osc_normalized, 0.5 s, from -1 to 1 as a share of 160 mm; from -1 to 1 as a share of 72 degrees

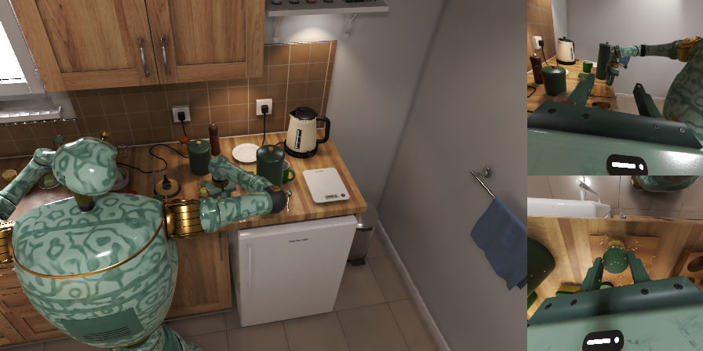R 392 -372 73, 1 0 -100, -26 97 0, 43. L 483 65 298, -17 -98 1, -98 17 1, 70. Base. Camera -711 -297 1215, 73 -16 -67, -20 -98 2

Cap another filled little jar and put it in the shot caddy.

[0.004, -0.003, -0.003, 0.011, 0.006, -0.800, 0.39, 0.000, 0.000, 0.000, 0.000, 0.000, 0.000, -0.27, 0.000, 0.000, 0.000]
